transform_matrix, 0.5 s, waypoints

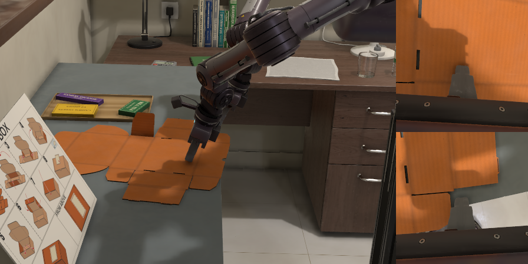R 427 -138 28, 38 -2 -93, -8 -100 -1, 0. L 489 97 23, 33 -15 -93, -7 -99 14, 0. Base. Camera 349 1621 739, 7 -92 -39, -100 -9 2
right matrix: 0.924 -0.076 0.375 0.427 -0.073 -0.997 -0.022 -0.138 0.376 -0.007 -0.927 0.028; gripper: 0.000
left matrix: 0.943 -0.071 0.326 0.489 -0.022 -0.988 -0.152 0.097 0.333 0.136 -0.933 0.023; gripper: 0.000
base: 0.000 0.000 0.000

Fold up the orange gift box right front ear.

right matrix: 0.924 -0.075 0.375 0.426 -0.072 -0.997 -0.022 -0.136 0.375 -0.007 -0.927 0.012
left matrix: 0.943 -0.072 0.325 0.487 -0.022 -0.988 -0.153 0.098 0.332 0.137 -0.933 0.004
